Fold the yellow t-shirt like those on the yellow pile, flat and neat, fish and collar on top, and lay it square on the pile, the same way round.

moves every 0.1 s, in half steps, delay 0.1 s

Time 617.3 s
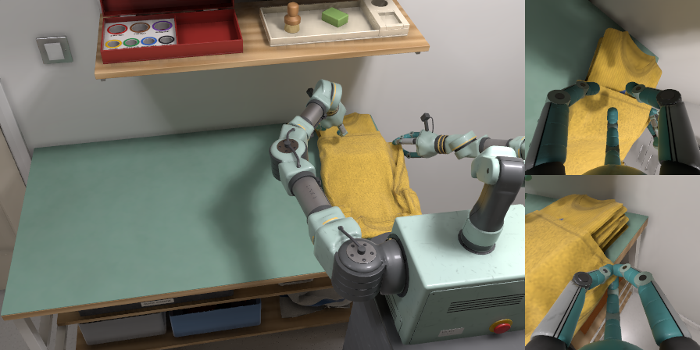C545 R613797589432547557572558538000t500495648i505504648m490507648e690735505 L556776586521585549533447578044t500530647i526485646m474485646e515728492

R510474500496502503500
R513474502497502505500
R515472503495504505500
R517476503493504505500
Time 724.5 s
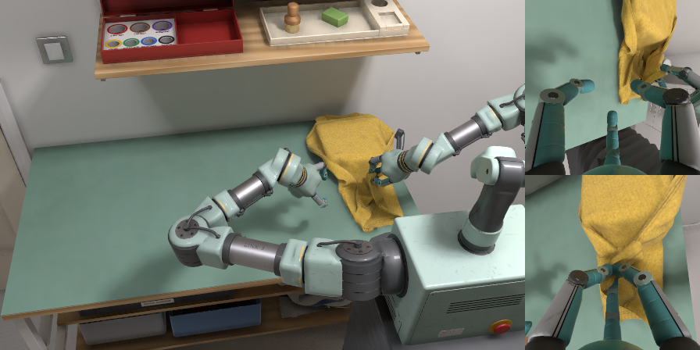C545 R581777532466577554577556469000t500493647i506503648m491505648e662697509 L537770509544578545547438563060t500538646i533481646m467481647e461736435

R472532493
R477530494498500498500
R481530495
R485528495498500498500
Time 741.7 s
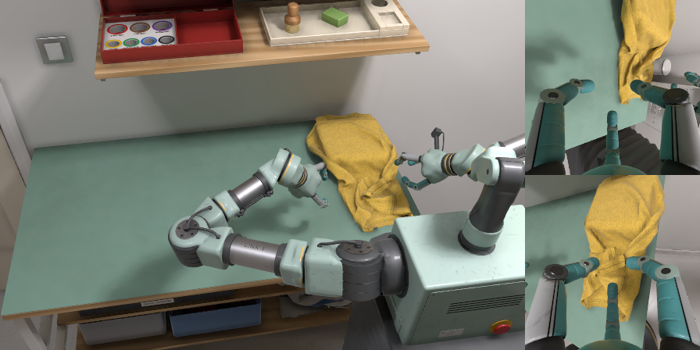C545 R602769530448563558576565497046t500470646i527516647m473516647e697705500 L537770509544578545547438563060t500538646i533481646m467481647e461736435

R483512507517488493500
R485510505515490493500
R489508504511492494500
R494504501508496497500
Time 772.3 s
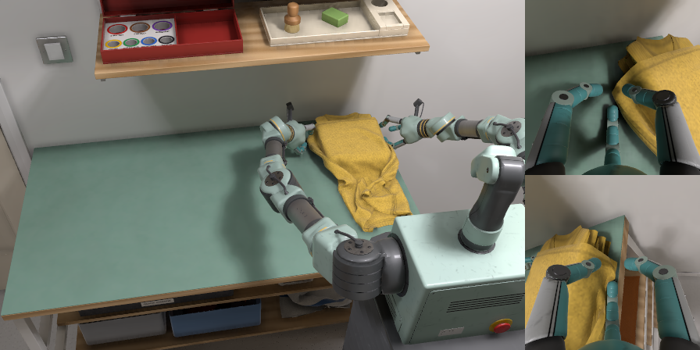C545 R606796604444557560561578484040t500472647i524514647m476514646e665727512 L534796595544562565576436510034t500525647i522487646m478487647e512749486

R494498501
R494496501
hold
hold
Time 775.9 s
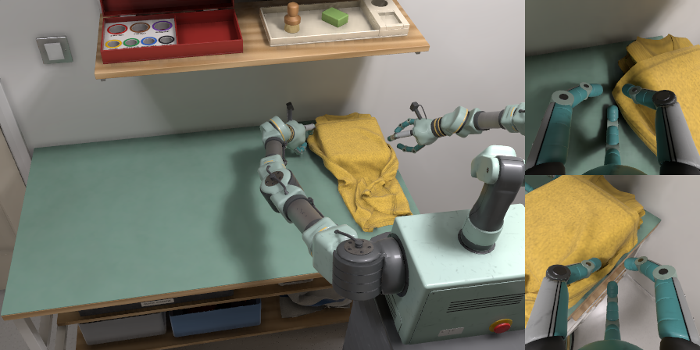C545 R610789587439566545578539549040t500472647i524514647m476514646e678712509 L534796595544562565576436510034t500525647i522487646m478487647e512749486

hold
hold
hold
hold
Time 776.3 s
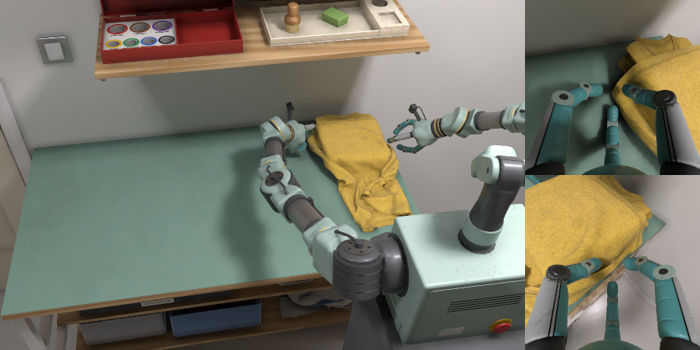C545 R610789585439566543576535555040t500472647i524514647m476514646e679712509 L534796595544562565576436510034t500525647i522487646m478487647e512749486

R498500500
R496504503500500498500
R494508503
R496510503
R496510501
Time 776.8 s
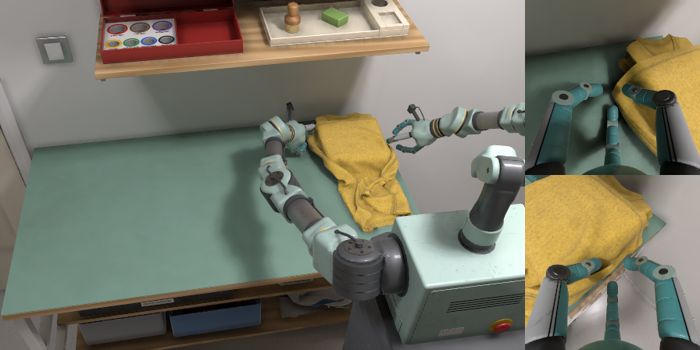C545 R609791586439567543576535554040t500472647i524514647m476514646e678713510 L534796595544562565576436510034t500525647i522487646m478487647e512749486

R496510503
R496510503
R498510502
R500510500
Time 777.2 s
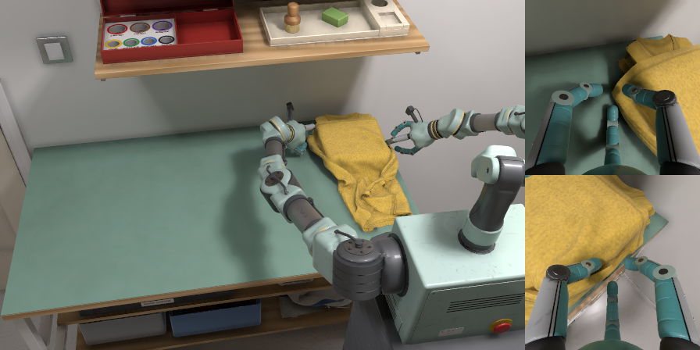C545 R609793587439567543576535555040t500472647i524514647m476514646e676716510 L534796595544562565576436510034t500525647i522487646m478487647e512749486

R500510500
R500512498
R500512498
R500496498t500499500
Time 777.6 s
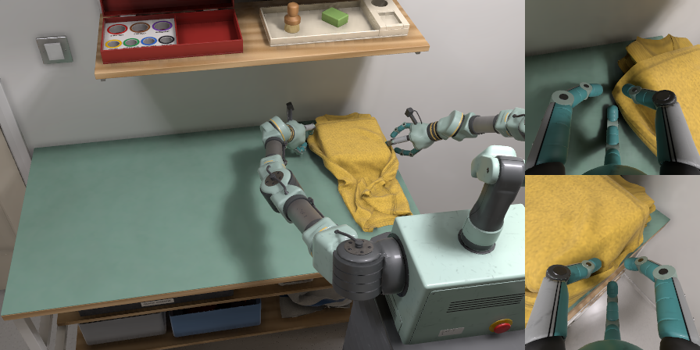C545 R609795587439566543576535554039t500473646i524514647m476514646e676718510 L534796595544562565577436510034t500525647i522487646m478487647e512749486

R499494496
hold
Rt500498501
hold
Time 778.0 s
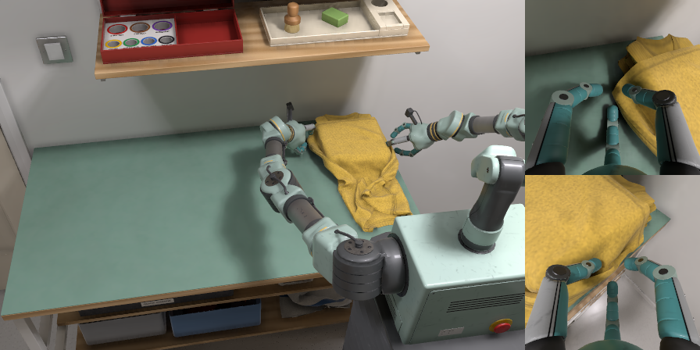C545 R609795587439567543576535554039t500473646i524514647m476514646e676718510 L534796595544562565576436510034t500525647i522487646m478487647e512749486

hold
Rt500498500
hold
Rt500498500
R500498498502498500500
R502500500
R504504499
R504506499500500502500
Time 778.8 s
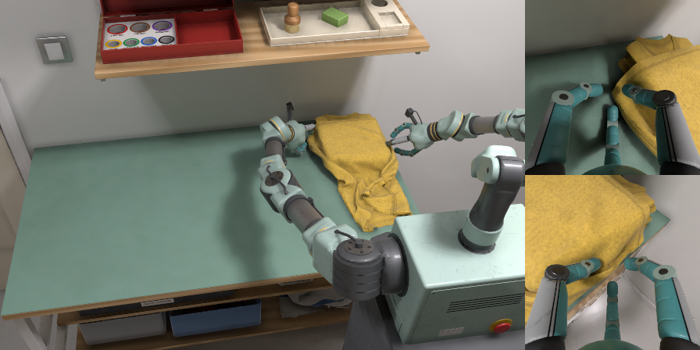C545 R609795588439566543576534555040t500472646i524514647m476514646e676718510 L534796595544562565576436510034t500525647i522487646m478487647e512749486

R504508499
R502508500
R500506498
R500504498
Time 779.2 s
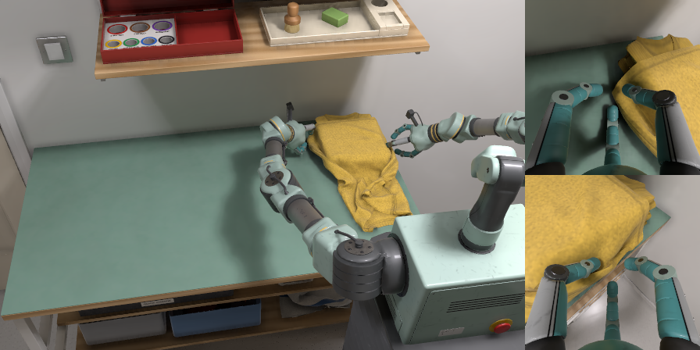C545 R610797588438566543576535555040t500471646i524514647m476514646e677721510 L534796595544562565577436510034t500525647i522487646m478487647e512749486

R500504498
R500506498t500500501
R500508498
R500508498
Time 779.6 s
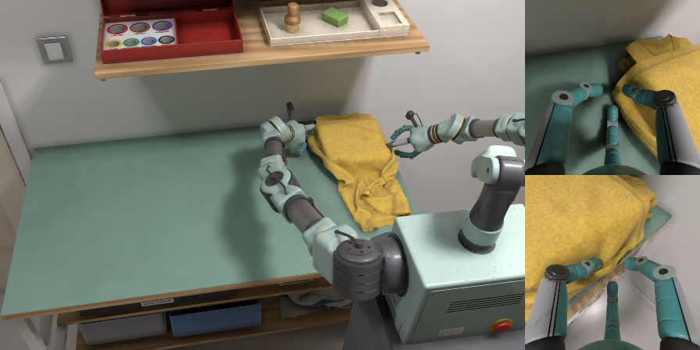C545 R610798588438566543576535555040t500472647i524514647m476514646e677722510 L534796595544562565576436510034t500525647i522487646m478487647e512749486

R500506498
R500506498
R500506498
R500506498
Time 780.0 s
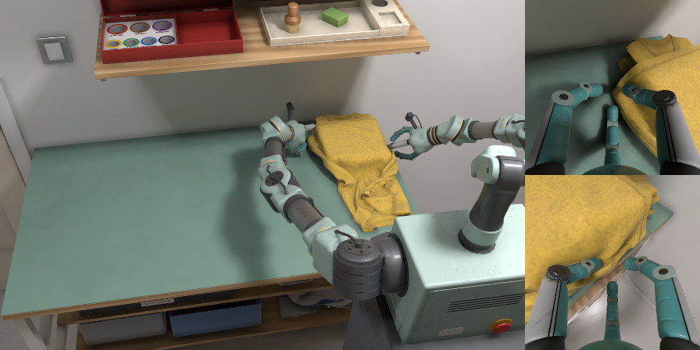C545 R610800588438566543576535555040t500472647i524514647m476514646e676723510 L534796595544562565576436510034t500525647i522487646m478487647e512749486

hold
R500500498t500500499
hold
hold
hold
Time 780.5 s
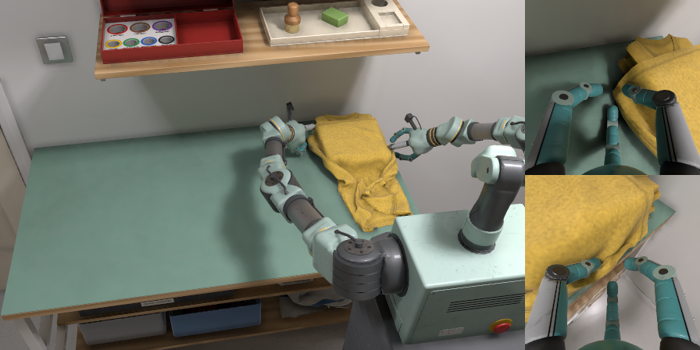C545 R610801588438566543576535555040t500472647i524514647m476514646e676725510 L534796595544562565576436510034t500525647i522487646m478487647e512749486

R500494498507496495500t500503501i497498500m502499501
R500492498511490492500t500504501i495497500m503498501
R497490496516486489500t500505500m504498500
R495490495516484489500t500506500i495497500m505497500
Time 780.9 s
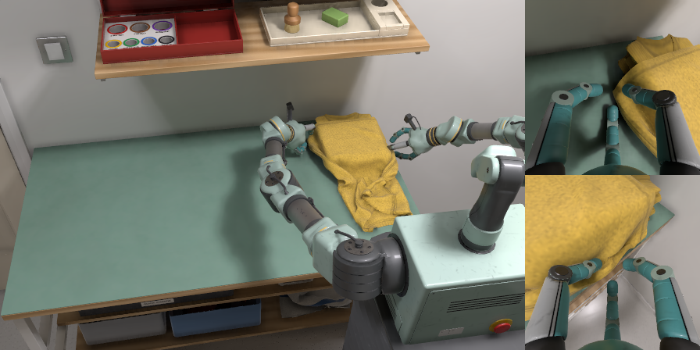C545 R609801589439566543575530559034t500475647i521512647m478513647e676724510 L534796595544562565576436510034t500525647i522487646m478487647e512749486

R495490495516482489500t500506500i495497500m505497500
R495490495516482487500t500506500i495497500m505497500
R495492495516482487500t500506500i495497500m505497500
R495492495514484489500t500506500i495497500m505497500e500512498
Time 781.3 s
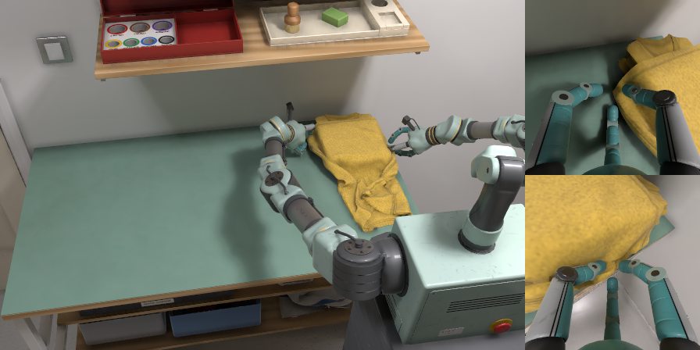C545 R609800588439566544570519569021t500482647i516509647m484509647e676724510 L534796595544562565576436510034t500525647i522487646m478487647e512749486

R497494494511488492500t500506500i495497500m505497500
R499494492t500506500i495497500m505497500
R496494491t500506499i495497499m505497499
R496494491t500506499i495497499m505497499
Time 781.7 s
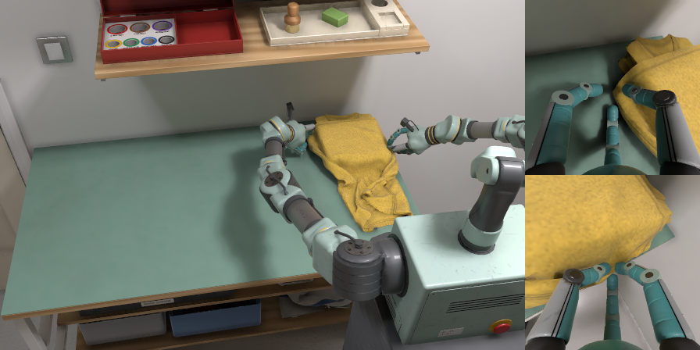C545 R608799588439566543566512574007t500489647i510506647m489506647e677724510 L534796595544562565576436510034t500525647i522487646m478487647e511749486

R497496492t500506500i495497500m505497500
R497496492m505497500
Rt500507499i494496499m506496499
Rt500503498i493495498m504497498
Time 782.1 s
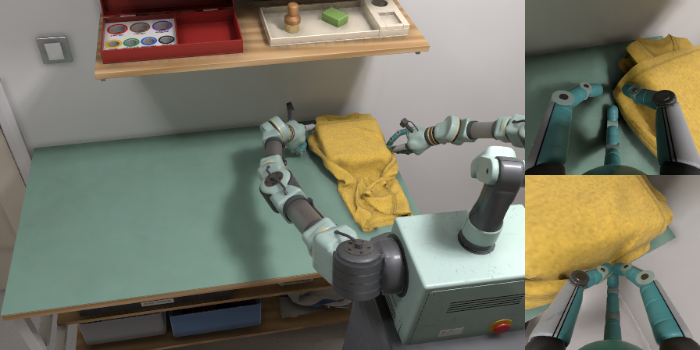C545 R607799587439566543566512574002t500492649i508505648m491506649e677723510 L534796595544562565576436510034t500525647i522487646m478487647e511749486

Rt500510495i489493494m511493494
Rt500521488i478487483m523486483
Rt500529481i469481472m533480472
Rt500530479i467480469m535479469
hold
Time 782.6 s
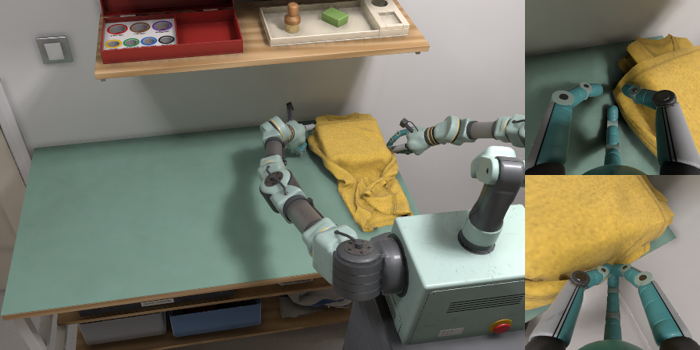C545 R607799587439566543566512574000t500493648i506504648m493506648e677723510 L534796595544562565576436510034t500525647i522487646m478487647e511749486

Rm534479470
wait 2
R502492498500502502500
R504488499498506502500
R508482499497508505500
R510478500495510505500
R512478500495512507500
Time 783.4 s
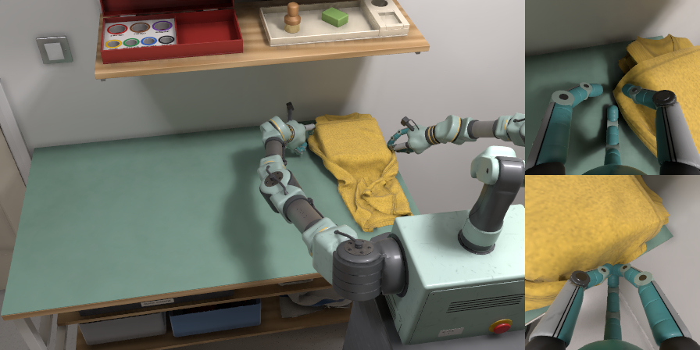C545 R608797587439566544568514572000t500493648i505504648m493506648e678722510 L534796595544562565576436510034t500525647i522487646m478487647e511749486

R514478501493514507500
R516482501493516507500
R519482503494516509500
R521486502494518509500
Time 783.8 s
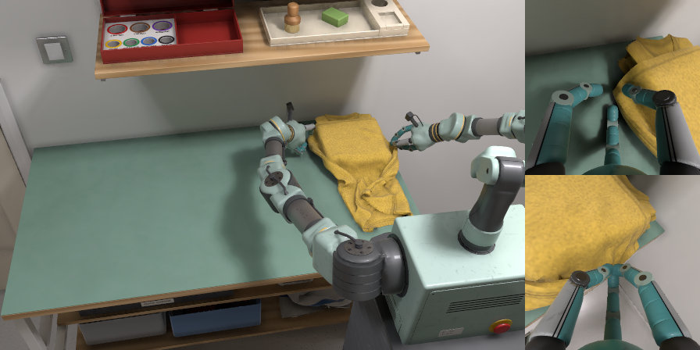C545 R611794588440565547573520566000t500493648i506504648m493506648e680719509 L534796595544562565576436510034t500525647i522487646m478487647e511749486

R523486502492518510500
R523488502494518509500
R521490502494516509500
R519492503496514509500
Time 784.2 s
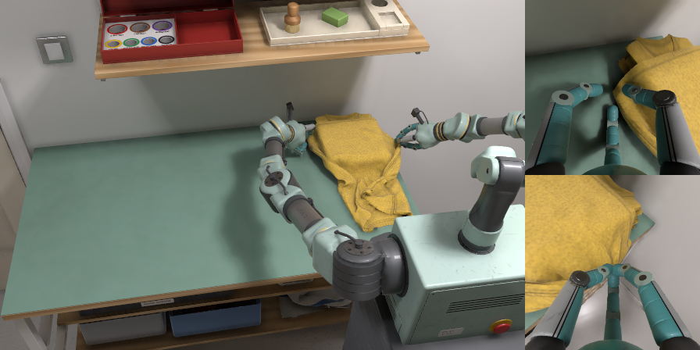C545 R614792589442563551578527557000t500493648i506504648m493506648e682717509 L534796595544562565576436510034t500525647i522487646m478487647e511749486

R514494501495510507500
R510496500497506505500
hold
hold
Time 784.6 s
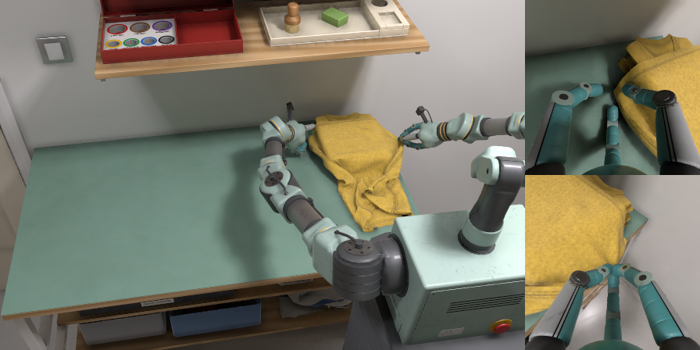C545 R617792589442563552580531551000t500493648i506504648m493506648e684717508 L534796595544562565576436510034t500525647i522487646m478487647e511749486

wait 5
R502496498500502500500
R504496499
R508494501500504502500
R511494502
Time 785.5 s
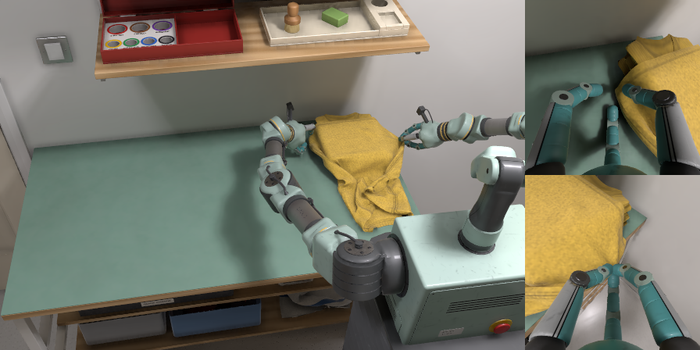C545 R617792589442562553580532550000t500493648i505504648m493506648e684717508 L534796595544562565576436510034t500525647i522487646m478487647e511749486

R515494503498504502500
R515496503498504502500
R515496505499504504500
R515496505499504504500
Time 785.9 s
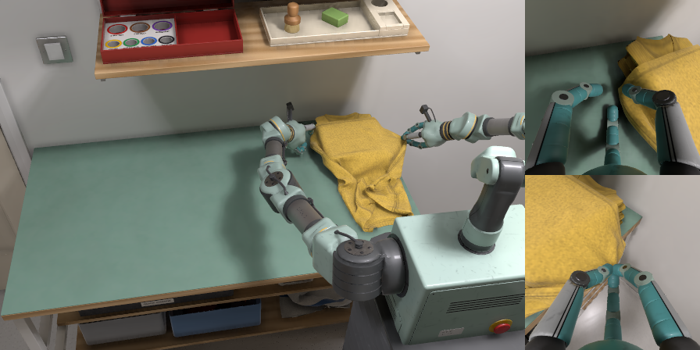C545 R620791591443562554581533548000t500493648i505504648m493506648e685717507 L534796595544562565576436510034t500525647i522487646m478487647e511749486

R515494505498506502500
R517492505498506502500
R515492503
R515494503500504502500t500529480
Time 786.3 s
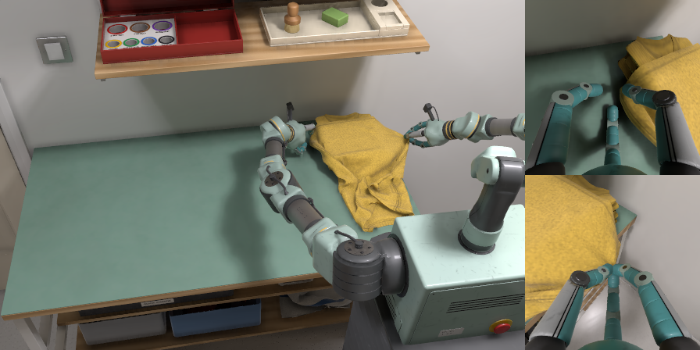C545 R622791592443561555582535545000t500493648i505504648m493506648e687718507 L534796595544562565576436510034t500525647i522487646m478487647e511749486

R511496502500504502500
R508496501
R504496499
hold
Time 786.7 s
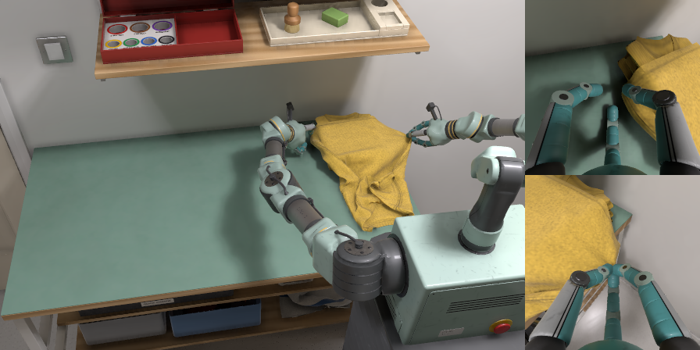C545 R624791593443561556582536544000t500493648i505504648m493506648e688719506 L534796595544562565577436510034t500525647i522487646m478487647e511749486

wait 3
L501494496497494494500t500509500i507496500m493496500
L499492496494490489500t500510500i509495500m492495500
L498490498491486483500
L498488498489484484500
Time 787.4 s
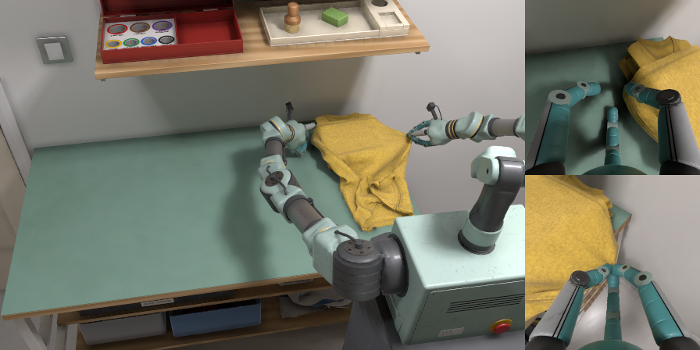C545 R625791593443561556582536544000t500493648i505504648m493506648e688719506 L534796595544562565575435513046t500532647i526485646m473485647e512749486

L500490498489484484500
L499492496489484486500
L497494494491484485500
L497496494491482485500
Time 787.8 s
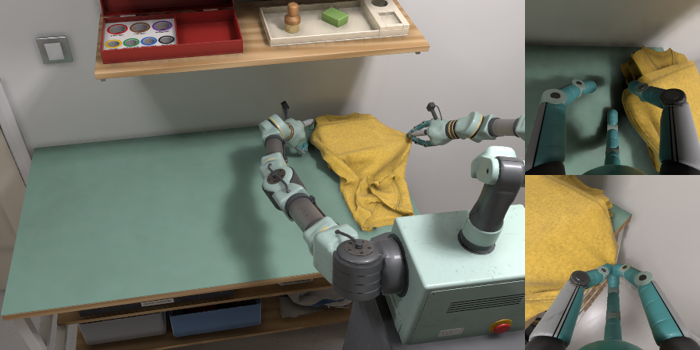C545 R625791593443561556582536544000t500493648i505504648m493506648e688719506 L533795596544562565566429523054t500535647i530482646m470483647e513748487

L497498492491482483500
L499502492491484483500
L498502490491484483500
L498504490491484485500
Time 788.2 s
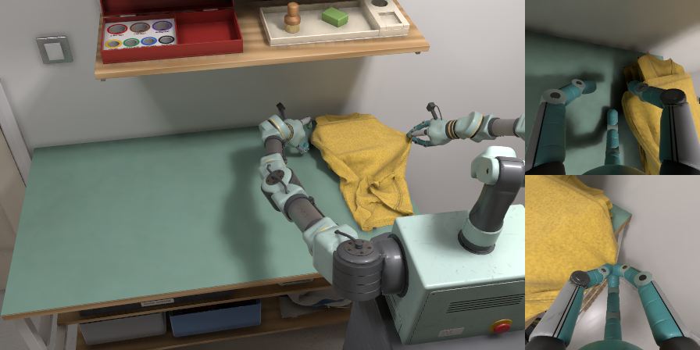C545 R625791593443561556582536544000t500493648i505504648m493506648e688719506 L532795596543562566556425534054t500535647i530482646m470483647e512749487

hold
L501498492497494494500
hold
hold
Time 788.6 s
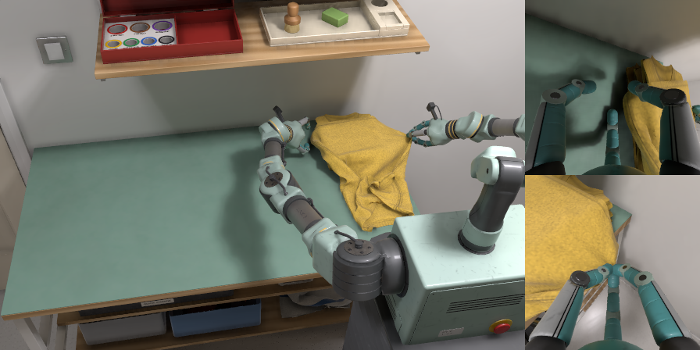C545 R625791593443561556582536544000t500493648i505504648m493506648e688719506 L532796596542561567548423541054t500535647i530482646m470483647e511750486

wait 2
L503496491498498498500
L506496489
L508496488497496496500
L510498488497496494500
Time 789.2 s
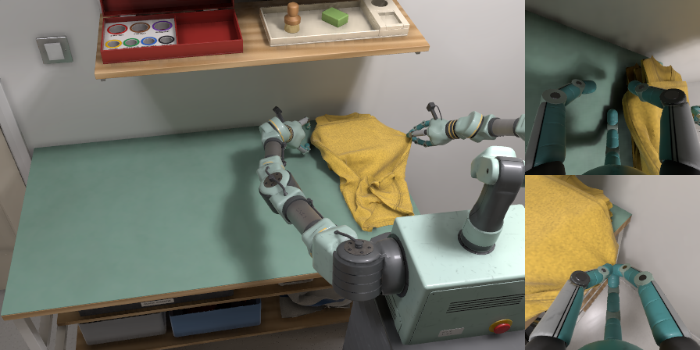C545 R625791593443561556582536544000t500493648i505504648m493506648e688719506 L532796596542562566547422542054t500535647i530482646m470483647e511750486

L510498490497494492500
L512498490495494493500
L511498492495494493500
L511498494495492493500
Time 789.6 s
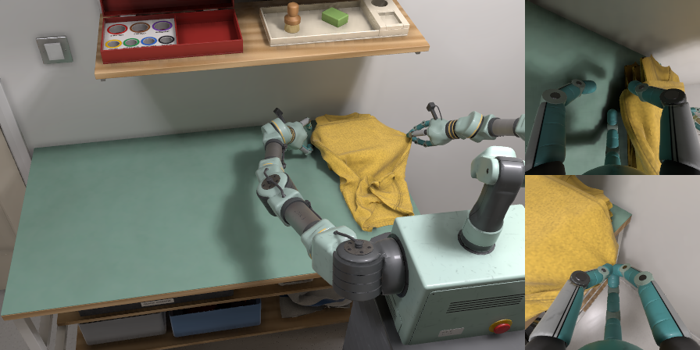C545 R625791593443561556582536544000t500493648i505504648m493506648e688719506 L534796595542562566543422545054t500535647i530482646m470483647e509751485

L514498498494492491500
L514498499494492491500
L513498502494492491500
L511496504497494492500
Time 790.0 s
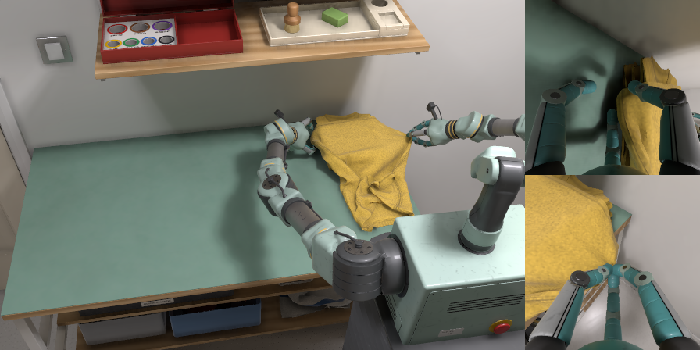C545 R625791593443561556582536544000t500493648i505504648m493506648e688719506 L536797595543562566537422550054t500535647i530482646m470483647e510751485

L507496503
L504492501500498498500
L502488500
L500486500
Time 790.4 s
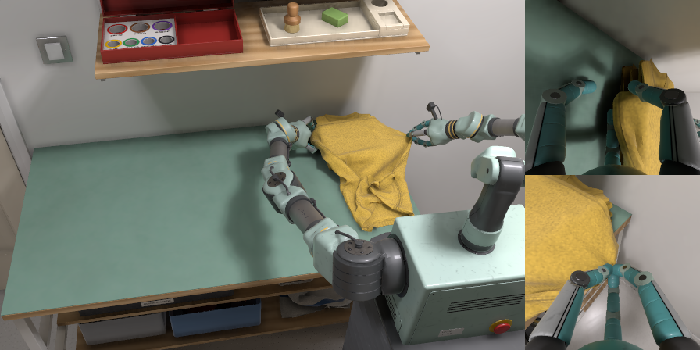C545 R625791593443561556582536544000t500493648i505504648m493506648e688719506 L537797596543562566533421552054t500535647i530482646m470483647e513750487

L500486500
L500486500
L502486498
L501488496
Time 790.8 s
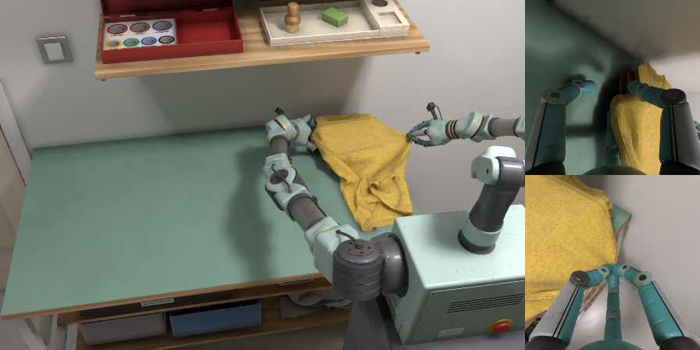C545 R625791593443561556582536544000t500493648i505504648m493506648e688719506 L537795598543562566533421552054t500535647i530482646m470483647e515749488

hold
hold
hold
L503494491500498500500t500497500i498501500m502501500
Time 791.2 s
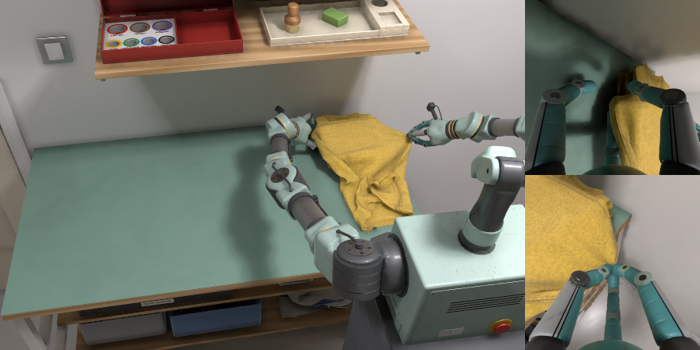C545 R625791593443561556582536544000t500493648i505504648m493506648e688719506 L537794598543562566533421552054t500535647i530482646m470483647e515748488

L504496489498496498500t500495500i496502500m504503500
L504496487497496496500t500495500m504503500
L504498487497496494500t500495500i496502500m504503500
L504498487497496494500t500495500i496502500m505502500
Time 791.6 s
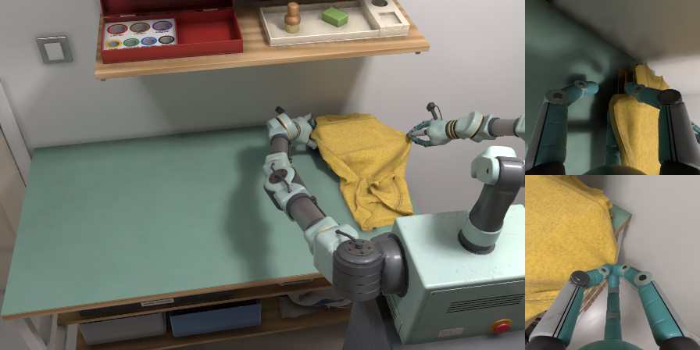C545 R625791593443561556582536544000t500493648i505504648m493506648e688719506 L538794597542562566531422554045t500530647i527484646m473485647e514748488

L504498487497494494500t500495500i496502500m505502500
L504496487t500495500i496502500m505502500
L504496487497496496500t500495500i496503500m504503500
L506496487t500495500i496503500m504503500
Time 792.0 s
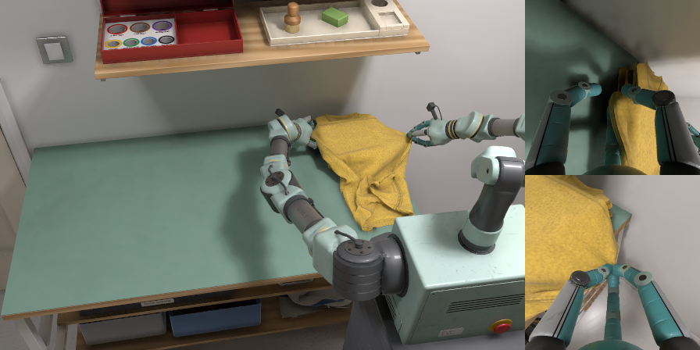C545 R625791593443561556582536544000t500494648i505504648m493506648e688719506 L538794596542562566527422556033t500523647i523487646m479488647e512750486

L506496489t500495500i496503500m504503500
L506496489t500495500i496502500m505503500
L506496489t500495500i496502500m505503500
L506496489t500495500i496502500m505503500
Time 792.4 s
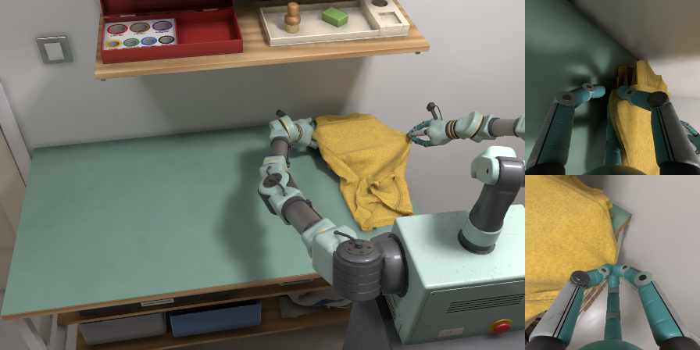C545 R625791593443561556582536544000t500494648i505504648m493506648e688719506 L539794595542562566526422557021t500517647i518490646m484491647e510750485

L506496489t500495500i496502500m505503500
L506496489t500495500i496502500m505503500
L506496489t500495500i496503500m505503500
L506496489t500495500i496503500m505503500
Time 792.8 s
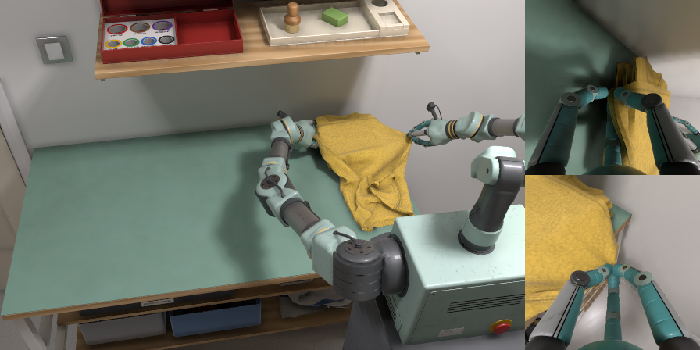C545 R625791593443561556582536544000t500494648i505504648m493506648e688719506 L540794594542562566526422557009t500511647i513492647m490494647e508751485

L504496489t500495500i496503500m505503500
Lt500494500i495502500m506504499
Lt500493499i495503500m507504498
Lt500495498i494503499m504502497
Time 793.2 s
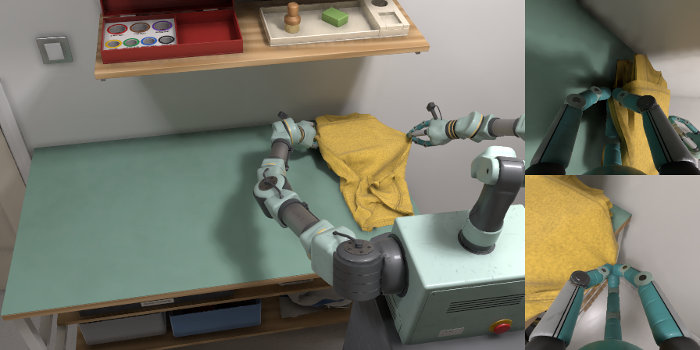C545 R625791593443561556582536544000t500494648i505504648m493506648e688719506 L540794593542562566526422557004t500508649i510495647m491494649e507751484

Lt500497498i494503499m504503497
Li494503499
Li494503499
Lt500496498i496502498
